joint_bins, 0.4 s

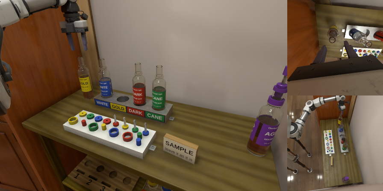R joints -66 100 82 66 84 101 160, 772 330 283, 0 -1 -100, 30 -95 1, 56. Torso joints 648. Base. Camera 176 -319 457, 78 40 -48, 44 -90 -4

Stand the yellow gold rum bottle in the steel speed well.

127 125 131 127 131 124 130 130 128 128 128 128
